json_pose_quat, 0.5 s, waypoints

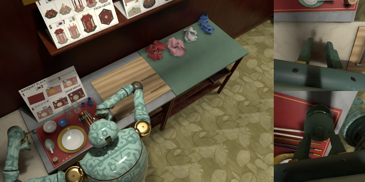R 374 -104 99, 1 1 -100, -90 -44 -2, 39. L 472 391 194, -1 0 -100, -96 26 1, 29. Base. Camera -292 161 1627, 41 -34 -84, -60 -80 3
{"right": {"position": [0.374, -0.104, 0.099], "rotation": [0.009, -0.848, 0.529, 0.000], "gripper": 0.039}, "left": {"position": [0.472, 0.391, 0.194], "rotation": [0.003, 0.606, -0.795, -0.004], "gripper": 0.029}, "base": [0.000, 0.000, 0.000]}

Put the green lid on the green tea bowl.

{"right": {"position": [0.384, -0.189, 0.170], "rotation": [0.008, -0.848, 0.529, 0.000], "gripper": 0.081}}
